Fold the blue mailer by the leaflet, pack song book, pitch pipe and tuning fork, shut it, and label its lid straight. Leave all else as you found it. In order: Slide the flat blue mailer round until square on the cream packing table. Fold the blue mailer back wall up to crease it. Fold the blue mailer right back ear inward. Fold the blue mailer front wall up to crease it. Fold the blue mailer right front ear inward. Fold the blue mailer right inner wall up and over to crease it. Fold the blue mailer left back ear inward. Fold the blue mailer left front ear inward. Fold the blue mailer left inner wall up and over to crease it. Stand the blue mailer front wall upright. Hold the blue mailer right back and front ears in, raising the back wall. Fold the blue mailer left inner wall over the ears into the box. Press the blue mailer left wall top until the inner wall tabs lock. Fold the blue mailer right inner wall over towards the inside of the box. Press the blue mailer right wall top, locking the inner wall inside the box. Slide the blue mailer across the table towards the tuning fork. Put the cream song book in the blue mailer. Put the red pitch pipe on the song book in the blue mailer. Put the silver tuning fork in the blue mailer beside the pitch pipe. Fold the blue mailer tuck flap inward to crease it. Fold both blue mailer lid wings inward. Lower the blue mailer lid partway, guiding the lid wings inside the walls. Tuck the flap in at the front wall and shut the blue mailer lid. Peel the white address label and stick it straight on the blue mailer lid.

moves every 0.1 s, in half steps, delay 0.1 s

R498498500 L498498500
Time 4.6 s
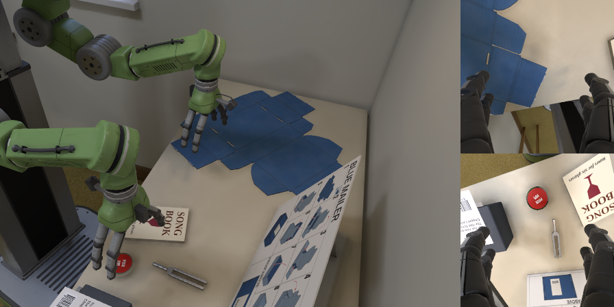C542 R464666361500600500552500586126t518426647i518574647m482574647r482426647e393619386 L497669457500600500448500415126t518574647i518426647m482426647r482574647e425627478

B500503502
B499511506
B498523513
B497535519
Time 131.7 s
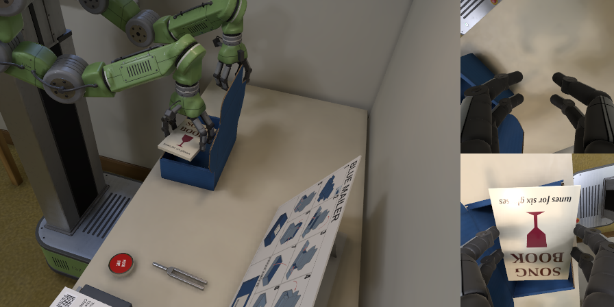C542 R486673458500600499409500541099t518442647i518556646m482557646r482442646e411631456 L516669521508600498578495562040t518528646i518472646m482472646r482528647e442634543

R507498527502488500500
hold
hold
hold
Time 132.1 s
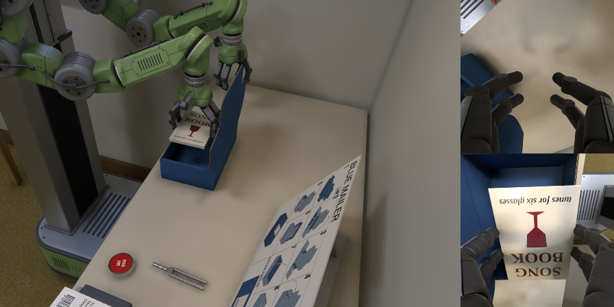C542 R489673467500600499404500527099t518442647i518556646m482557646r482442646e415630458 L517669521508600498578495562040t518528646i518472646m482472646r482528647e442634543

hold
R519530495
R534562490
R527576491
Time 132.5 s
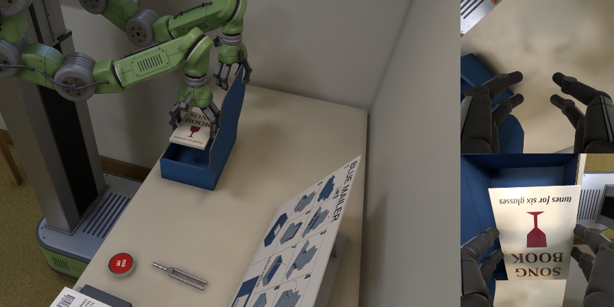C542 R490675467500600500404500528099t518442647i518556646m482557646r482442646e416631458 L516669521508600498578495562040t518528646i518472646m482472646r482528647e442634543

R509574496
R498568499
R496560501e494530499
R498544500e496524499
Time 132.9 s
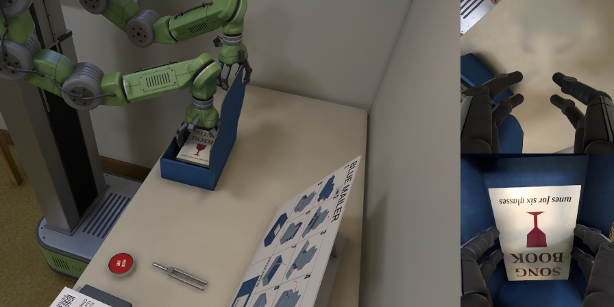C542 R494689466499600500404499528099t518441647i518556647m482557646r482442646e418638458 L517669521508600498578495562040t518528646i518472646m482472646r482528647e442634543

R498530500e498516500 Le500492500
R500514498
hold
hold
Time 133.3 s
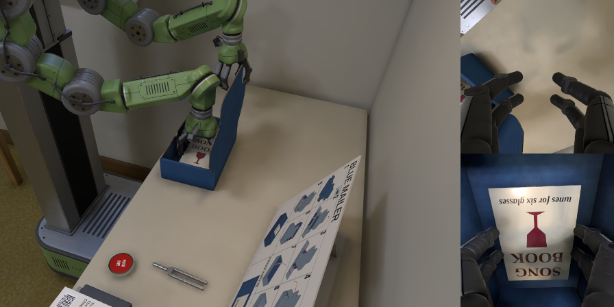C542 R494698466500600500404500528099t518442647i518557646m482557646r482442646e417641457 L517668521508600498578495562040t518528646i518472646m482472646r482528647e442633543

hold
Rt500514501i500477501m500477501r500524501
Rt500505501i500492501m500492501r500508501
Rt500499500i500501500m500501500r500499500
Rt500499500i500501500m500501500r500499500
Rt500499500i500502500m500502500r500499500
Rt500498500i500502500m500502500r500498500
Rt500496500i500505500m500505500r500496500
Ri500506500m500505500
R498500500t500499500m500505500r500498501
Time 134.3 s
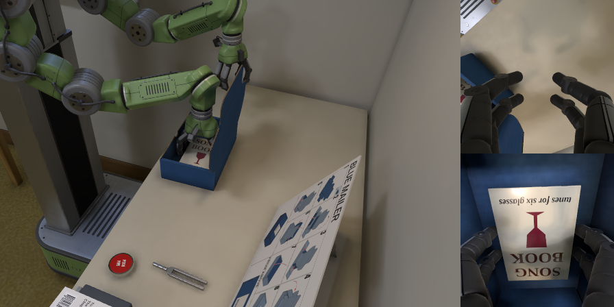C542 R494698466500600500404500528107t518437647i518560647m482560646r482438646e417641457 L516669521508600498578495562040t518528646i518472646m482472646r482528647e442634543

hold
Ri500499500m500502500r500501500
Rm500499500r500501500
R498496500
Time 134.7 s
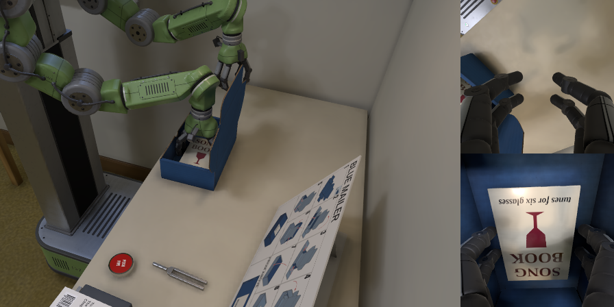C542 R493698466500600500404500528113t518436647i518565646m482565646r482436646e417642457 L516669521508600498578495562040t518528646i518472646m482472646r482528647e442634543

R498474500m500498500
R498446500
R498416500
R492398502
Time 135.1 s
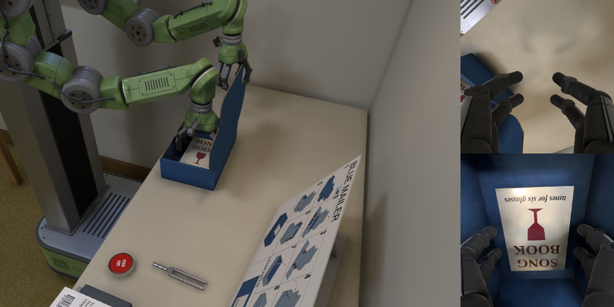C542 R493691466500600500404500528112t518436647i518564646m482563646r482436646e417640457 L517669521508600498578495562040t518528646i518472646m482472646r482528647e442634543

R475392506
R455406501500502500500
R448444455500512502500
R448480404500522502500
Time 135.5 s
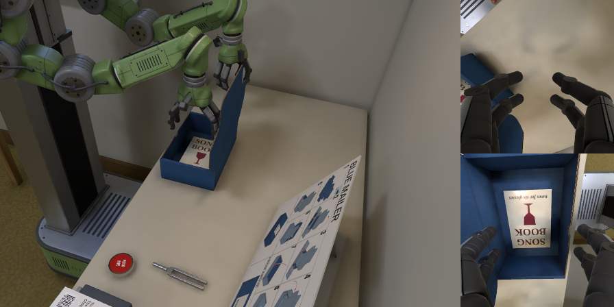C542 R488671466501600500404501529112t518436647i518564646m482563646r482436646e414631458 L517669521508600498578495562040t518528646i518472646m482472646r482528647e442634543

R449500375500528502500
R449504368500530502500
R450504370499530502500
R450504372498530500500
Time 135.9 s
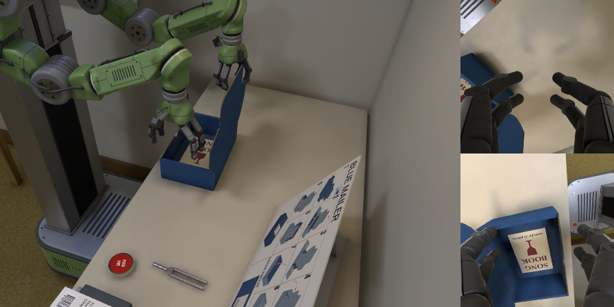C542 R478670444501600501411500545112t518436647i518564646m482563646r482436646e405630453 L516669521508600498578495562040t518528646i518472646m482472646r482528647e442634543

R450504372498530500500
R450504370498530500500
R450506370499528502500e503494479
R454506369498528500500e512494472
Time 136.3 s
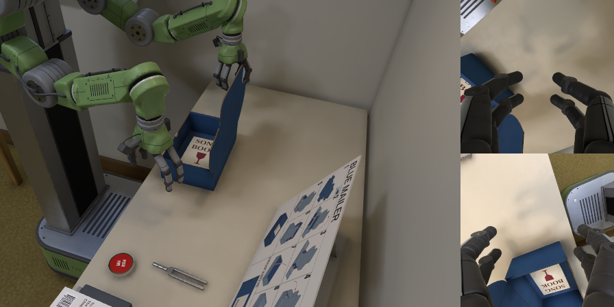C542 R466671415501600501424500564112t518436647i518564646m482563646r482436646e401631450 L516669521508600498578495562040t518528646i518472646m482472646r482528647e442634543

R457506366498528500500
R461508367496528501500
R464512371496526501500
R467520380498522500500
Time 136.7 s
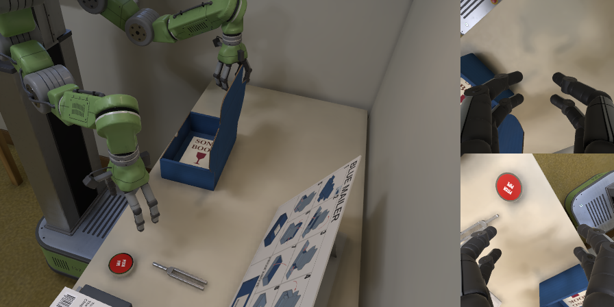C542 R458673388500600501438499578112t518436647i518564646m482563646r482436646e405630442 L516669521508600498578495562040t518528646i518472646m482472646r482528647e442633543

R472536402498514500500
R479544429
R487532462
R495512487
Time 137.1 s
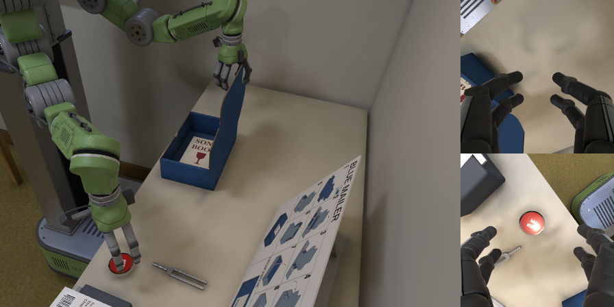C542 R453679371500600501444499583112t518436647i518564646m482563646r482436646e408633431 L516669521508600498578495562040t518528646i518472646m482472646r482528647e442633543

hold
hold
hold
hold
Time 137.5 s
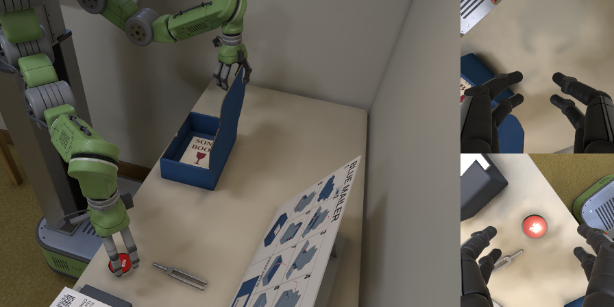C542 R452681369500600500444500583112t518436647i518564646m482563646r482436646e408634431 L516669521508600498578495562040t518528646i518472646m482472646r482528647e442633543

R501526498t500505500i500495500m500495500r500505500
R503552497
R502566500i500495500m500495500r500505500
R502562500t500502500i500495500m500495500r500506500
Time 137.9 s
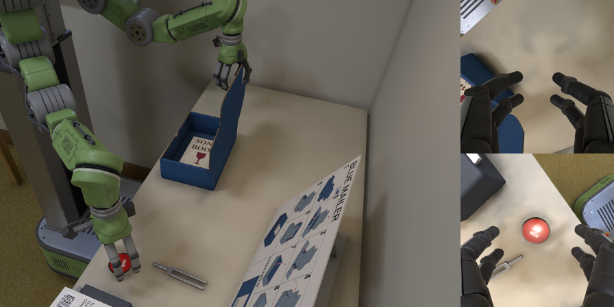C542 R453688369500600500444499583103t518440647i518559646m482559646r482440646e409636431 L516669521508600498578495562040t518528646i518472646m482472646r482528647e442633543

R498552500t500502500i500495500m500495500r500506500
R498536500t500502500i500495500m500494500r500506500
R499520502t500503500i500494500m500494500r500506500
Rt500504500i500494500m500494500r500506500
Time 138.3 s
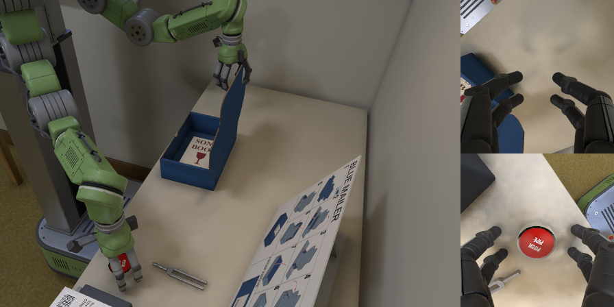C542 R453698368500600501444499583096t518443647i518554646m482554646r482446646e408640431 L516669521508600498578495562040t518528646i518472646m482472646r482528647e442633543

Rt500504500i500494500m500494500r500506500
Rt500504500i500494500m500494500r500506500
Rt500504500i500494500m500494500r500506500
Rt500504500i500494500m500494500r500506500
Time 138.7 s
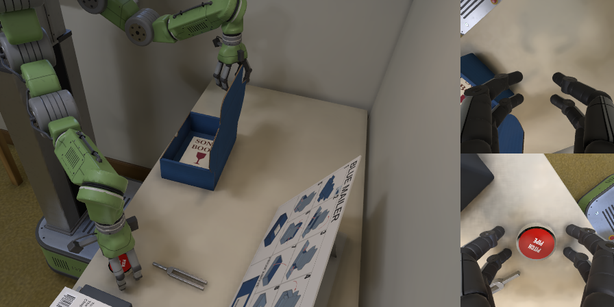C542 R453699368500600500444500583083t518448647i518547646m482546646r482453646e408640431 L516669521508600498578495562040t518528646i518472646m482472646r482528647e442633543

Rt500504500i500495500m500495500r500506500
Rt500505500i500495500m500495500r500506500
Rt500505500i500495500m500495500r500505500
Rt500504500i500495500m500495500r500505500
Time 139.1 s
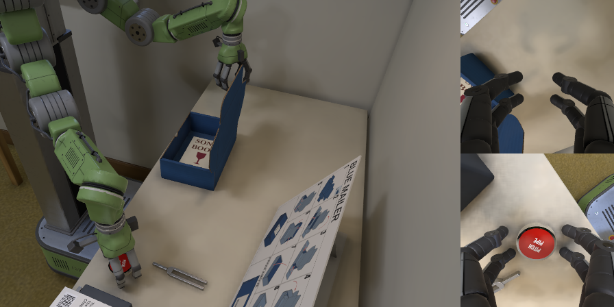C542 R453698368500600500444500583072t518454647i518541646m482541646r482459646e408640431 L516669521508600498578495562040t518528646i518472646m482472646r482528647e442633543

Rt500504500i500495500m500495500r500505500
Rt500505500i500495500m500495500r500505500
Rt500505500i500495500m500495500r500505500
Rt500505500i500495500m500495500r500505500
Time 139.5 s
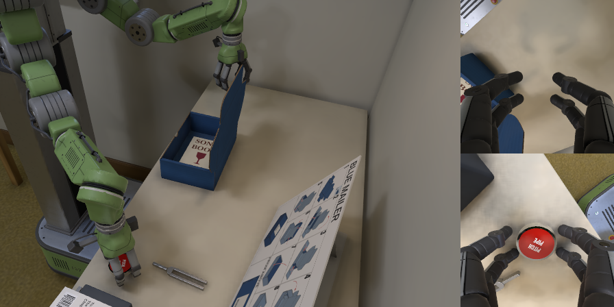C542 R453698368500600500444500583061t518459647i518536646m482535646r482465646e408640431 L516669521508600498578495562040t518528646i518472646m482472646r482528647e442633543

Rt500505500i500495500m500495500r500504500
Rt500505500i500495500m500495500r500504500
Rt500505500i500495500m500495500r500504500
Rt500505500i500495500m500495500r500504500
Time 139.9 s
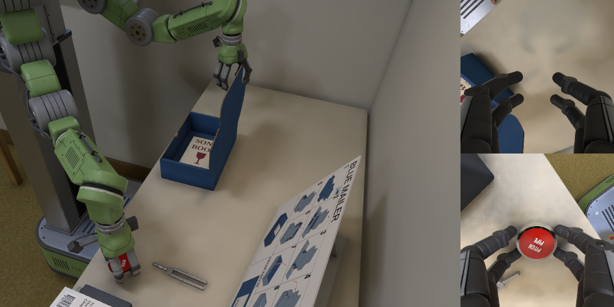C542 R453698368500600500444500583049t518465647i518531646m482530646r482469646e408640431 L516669521508600498578495562040t518528646i518472646m482472646r482528647e442633543

Rt500505500i500495500m500500501r500499500
Rt500505500i500501500m500501500
Rt500504499i500494499m500494499r500506499
Rt500510497i500484495m500483495r500517496
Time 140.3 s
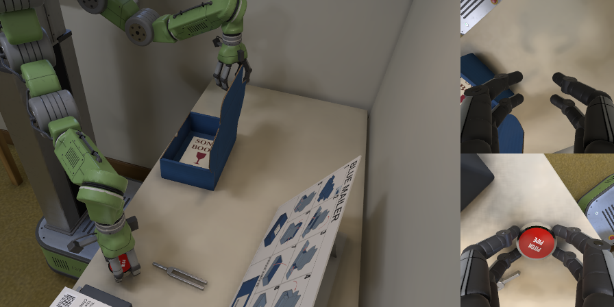C542 R453698368500600500444500583043t519470647i518529646m482529646r482470646e408640431 L516669521508600498578495562040t518528646i518472646m482472646r482528647e442633543

Rt500516495i500474492m500474492r500525493
R498496500t500517495i500474491m500474491r500525492
R498474500i500476492
R499444502m500476492
R499408504
R505386513
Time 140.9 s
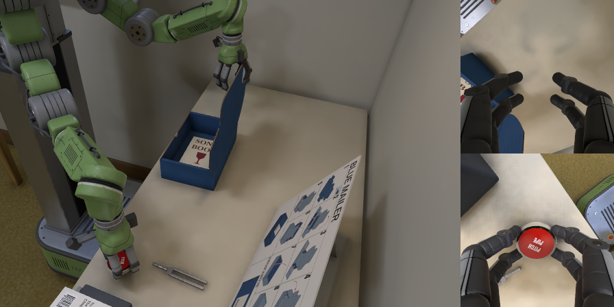C542 R453695368500600500444500583039t519471646i518526646m482526646r482471646e408638431 L516669521508600498578495562040t518528646i518472646m482472646r482528647e442633543

R523396542
R541426576
R554460604
R560480617
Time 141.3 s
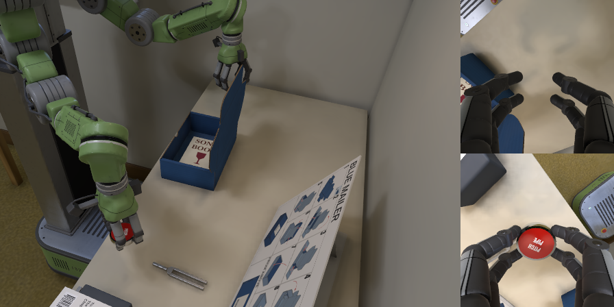C542 R457674376500600499444501583039t519471646i518526646m482526646r482471646e409630434 L516669521508600498578495562040t518528646i518472646m482472646r482528647e442633543

R560494621
R557496622
R549498624
R540500628
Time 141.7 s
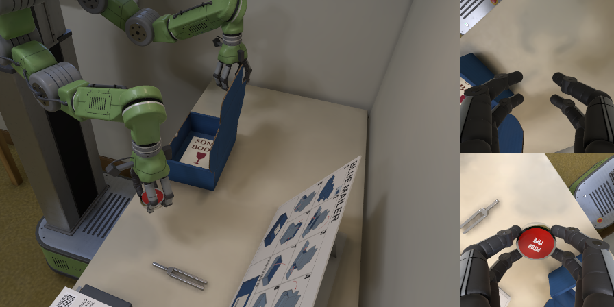C542 R469672397500600499444501583039t519471646i518526646m482526646r482471646e409628443 L516669521508600498578495562040t518528646i518472646m482472646r482528647e442633543

R532502632
R528502633e495502528
R528504633
R526504634
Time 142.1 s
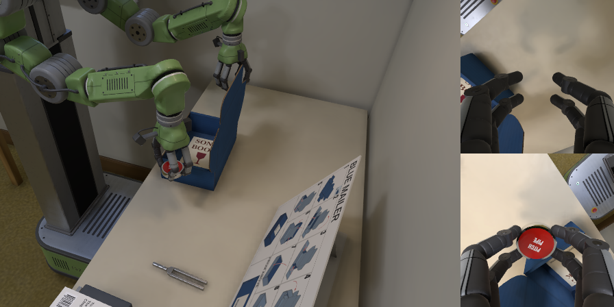C542 R478672426500600499444501583039t519471646i518526646m482526646r482471646e407627450 L516669521508600498578495562040t518528646i518472646m482472646r482528647e442633543

R526504634
R524502624
R516502581
R506500534
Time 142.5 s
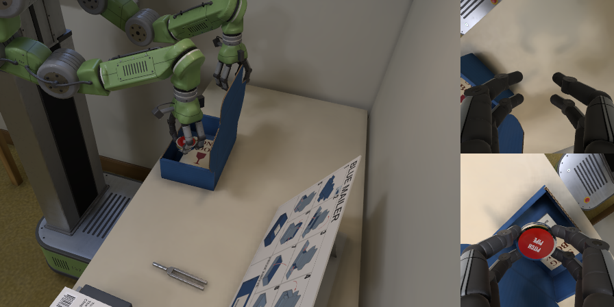C542 R485673452500600499444501583039t519471646i518526646m482526646r482471646e409626454 L516669521508600498578495562040t518528646i518472646m482472646r482528647e442634543

hold
hold
hold
hold
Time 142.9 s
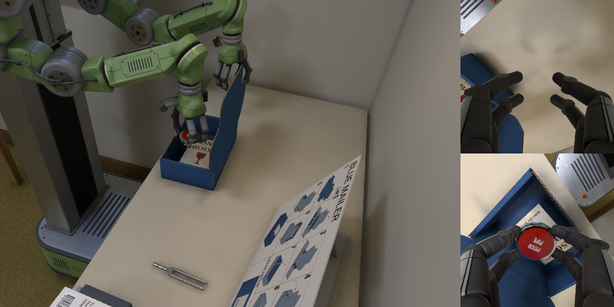C542 R486673457500600500444500583039t519471646i518526646m482526646r482471646e410626455 L516669521508600498578495562040t518528646i518472646m482472646r482528647e442634543

R525524494
R550550486
R542564488
R519566493
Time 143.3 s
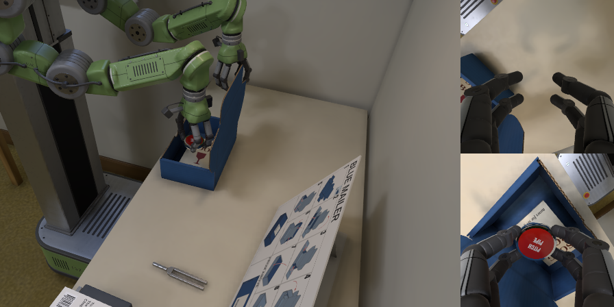C542 R490678455499600500444500583039t519471646i518526646m482526646r482471646e415628455 L516669521508600498578495562040t518528646i518472646m482472646r482528647e442634543

R501564498
R496554501
R496540501
R498528500
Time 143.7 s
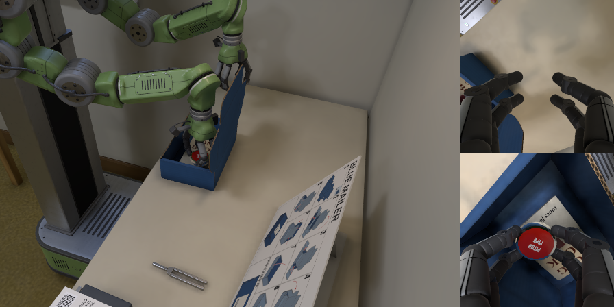C542 R493691454499600500444499583039t519471646i518526646m482526646r482471646e416633455 L516669521508600498578495562040t518528646i518472646m482472646r482528647e442634543

R500514500
hold
hold
hold
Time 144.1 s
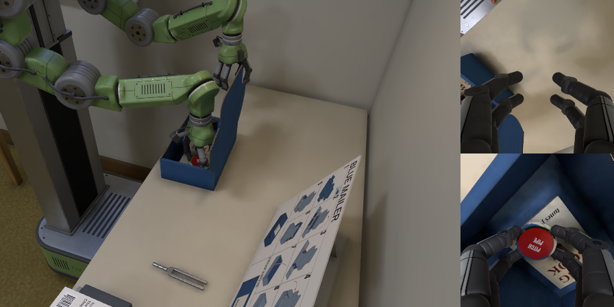C542 R493695454500600500444500583039t519471646i518526646m482526646r482471646e416635455 L517669521508600498578495562040t518528646i518472646m482472646r482528647e442634543

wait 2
R498498499
Rt499516495i501477492m501476492r501525492
Ri501477492m501476492r501525492
Ri501477492m501476492r501525492
Ri501477492m501476492r501525492
Rt499512497i501482495m501482495r501519495
Rt500504499i500494499m500494499r500507499
Rt500499500i500501500m500501500r500499500
Rt500499500i500501500r500499500
R498500500t500498500i500501500m500501500r500499500
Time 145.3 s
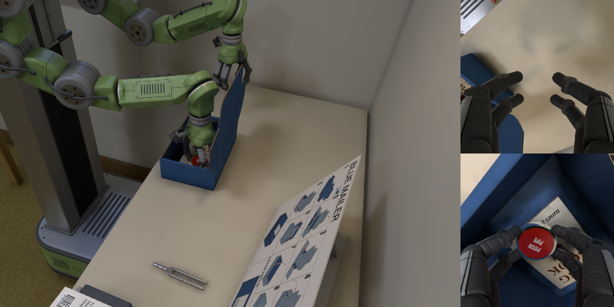C542 R493695454500600500444500583042t519470646i518528646m482528646r482470646e416635455 L516669521508600498578495562040t518528646i518472646m482472646r482528647e442634543

Rt500498500i500502500m500502500r500498500
Rt500495500i500507500m500507500r500495500
Rt500488500i500514500m500515500r500487500
Rt500491500m500516500r500490500
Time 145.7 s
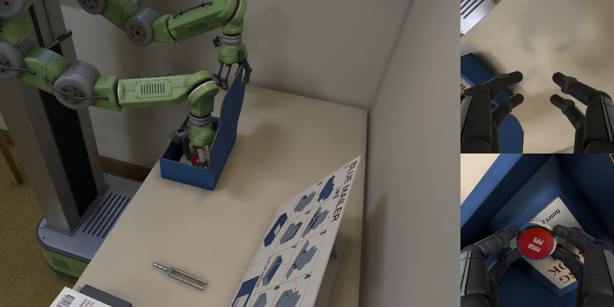C542 R493695454500600500444500583048t519467646i518531646m482530646r482467646e416635455 L516669521508600498578495562040t518528646i518472646m482472646r482528647e442634543

Rm500514499r500493500
Ri500503500m500509499
Rm500501500r500499500
Ri500499500m500496500
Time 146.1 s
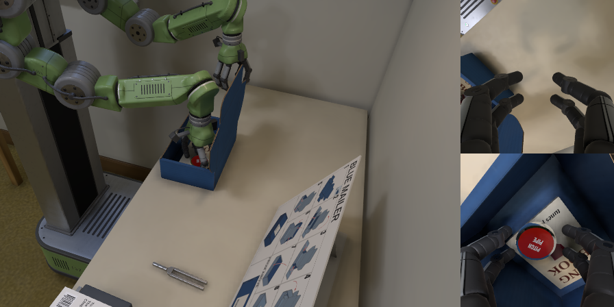C542 R493695454500600500444500583069t519458646i518542646m482547646r482458646e416635455 L516669521508600498578495562040t518528646i518472646m482472646r482528647e442634543

hold
R498496500m500496500
R498476500
R496450501
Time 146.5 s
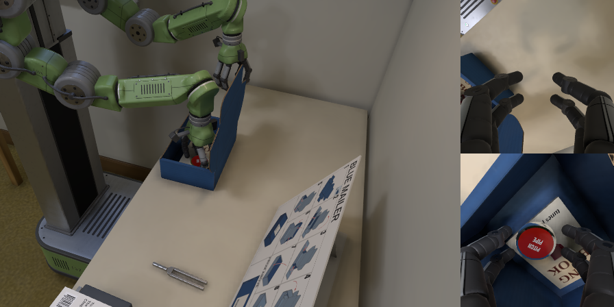C542 R493695454500600500444500583068t519458646i518542646m482543646r482458646e416635455 L516669521508600498578495562040t518528646i518472646m482472646r482528647e442634543

R494420501
R484404504r500501500
R463404509
R442420506500502500500e461476499
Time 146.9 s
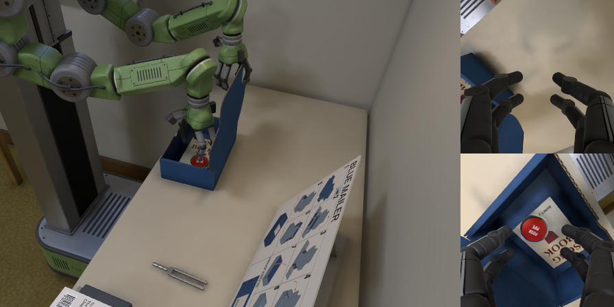C542 R491678455501600500444500583068t519458646i518542646m482542646r482458646e415629455 L517669521508600498578495562040t518528646i518472646m482472646r482528647e442634543

R445454462500520502500e463492493
R463484408500538502500e479510482 Le502498500
R474502377500548502500e491512480
R475506372500548502500e497508478 Le500498500
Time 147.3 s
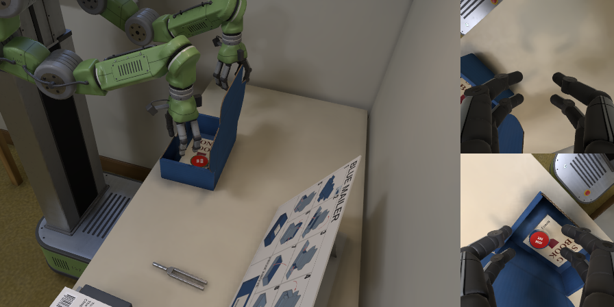C542 R481670444501600500460500592068t519458646i518542646m482542646r482458646e407627453 L516669521508600498578495562040t518528646i518472646m482472646r482528647e442633543

R475504372499548502500
R473502375498550500500
R478502376498550500500
R486504374498548500500
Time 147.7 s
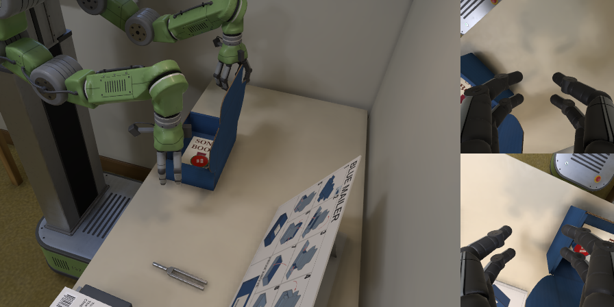C542 R476671418500600501494499600068t519458646i518542646m482542646r482458646e407628448 L516669521508600498578495562040t518528646i518472646m482472646r482528647e442633543

R504504373498542500500
R521506375498536499500
R536506378498530499500
R543506380498528499500
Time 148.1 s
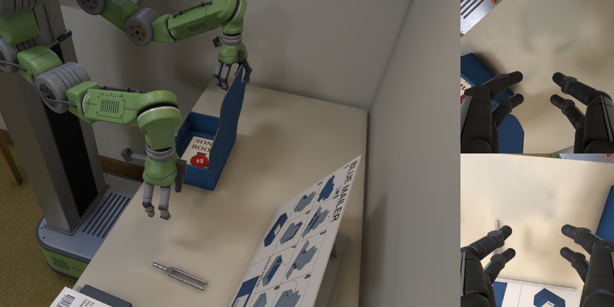C542 R477672392500600501522499597068t519458646i518542646m482542646r482458646e415626438 L516669521508600498578495562040t518528646i518472646m482472646r482528647e442633543

R545510388496526499500
R541520399496522499500
R532534420
R523542441498504499500
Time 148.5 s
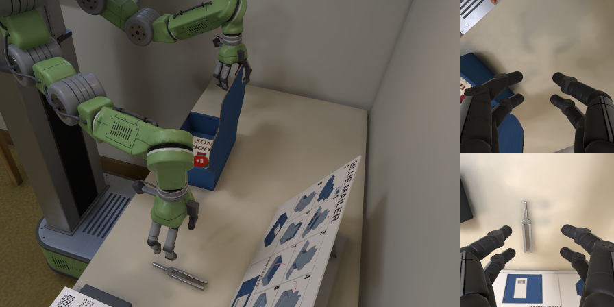C542 R486676369499600501538499592068t519458646i518542646m482542646r482458646e428622422 L516669521508600498578495562040t518528646i518472646m482472646r482528647e442633543

R513530468
hold
R500500502
hold
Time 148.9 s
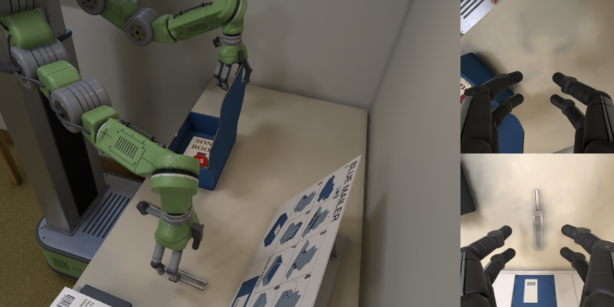C542 R488681363499600501539499592068t519458646i518542646m482542646r482458646e432621416 L516669520508600498578495562040t518528646i518472646m482472646r482528647e442633543

hold
hold
R500500502
R501498504
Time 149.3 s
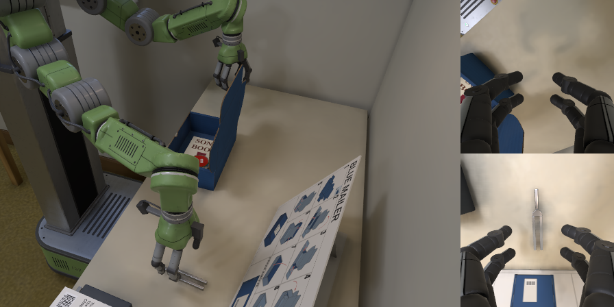C542 R488681363500600500539500592068t519458646i518542646m482542646r482458646e432622416 L516669521508600498578495562040t518528646i518472646m482472646r482528647e442633543

hold
hold
hold
R502524500t499505500i500495500m500495500r500505500
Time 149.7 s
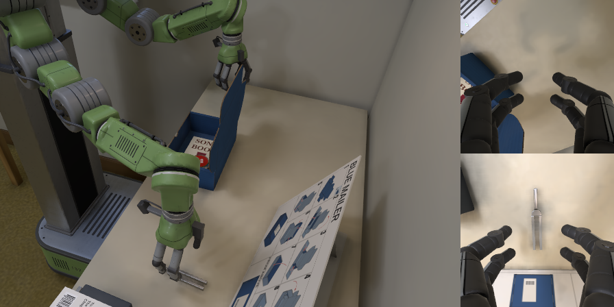C542 R488681364500600500539500592068t519458646i518542646m482542646r482458646e432622417 L516669521508600498578495562040t518528646i518472646m482472646r482528647e442633543

R506552499
R504568499500498500500t500505500i500495500m500495500r500505500
R502564500t500505500i500495500m500495500r500505500
R499552502t500505500i500495500m500495500r500505500
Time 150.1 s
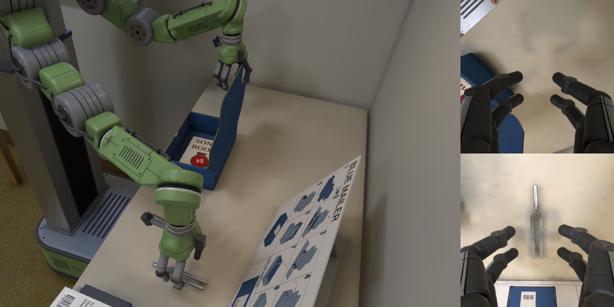C542 R489692363500600501538500592058t518463646i518537646m482537646r482463646e433624416 L516669521508600498578495562040t518528646i518472646m482472646r482528647e442633543

R499536502t500505500i500495500m500495500r500505500
R499518502t500505500i500495500m500496500r500505500
Rt500505500i500495500m500496500r500505500
Rt500505500i500495500m500496500r500505500
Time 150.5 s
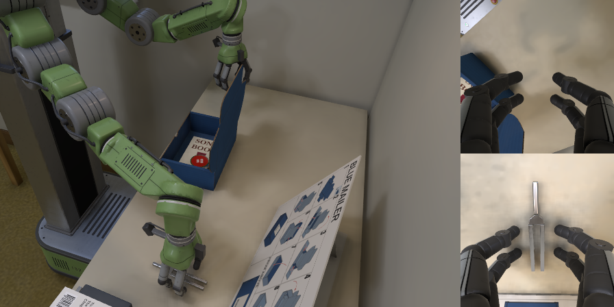C542 R489698363500600500538500592046t518470647i518531646m482532646r482469646e433627415 L516669521508600498578495562040t518528646i518472646m482472646r482528647e442633543

Rt500505500i500495500m500496500r500504500
Rt500505500i500495500m500496500r500504500
Rt500505500i500495500m500496500r500504500
Rt500505500i500495500m500496500r500504500
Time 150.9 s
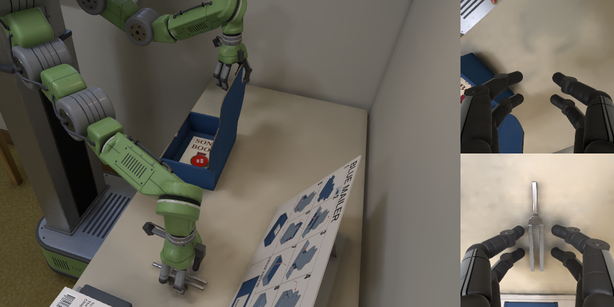C542 R489698363500600500538500592035t518476646i518527646m482527646r482474646e433627416 L516669521508600498578495562040t518528646i518472646m482472646r482528647e442633543

Rt500505500i500495500m500496500r500504500
Rt500505500i500495500m500496500r500504500
Rt500505500i500495500m500496500r500504500
Rt500505500i500496500m500496500r500504500
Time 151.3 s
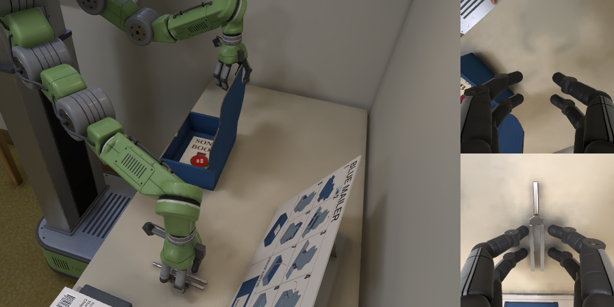C542 R489698363500600500538500592024t518482647i518522646m482523646r482478646e433627416 L516669521508600498578495562040t518528646i518472646m482472646r482528647e442633543

Rt500505500i500496500m500496500r500504500
Rt500501500i500499500m500496500r500504500
R499496502t500499500i500501500m500496501r500504501
R497476503m500501501r500504501
